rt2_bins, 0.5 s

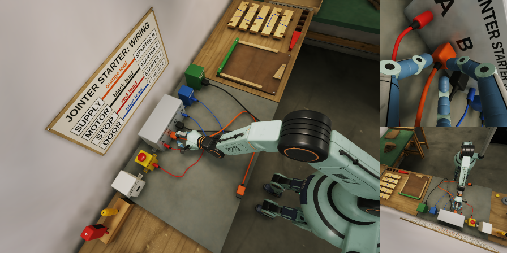R 703 63 70, 86 2 -51, 27 -86 43, 28, tips 0 -27 146, 11 7 145, -22 13 146. Base. Camera 416 275 908, 29 -31 -91, -87 -48 -11

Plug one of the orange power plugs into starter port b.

0 126 128 129 128 128 128 226 128 135 128 124 125 128 135 125 128 128 128 128
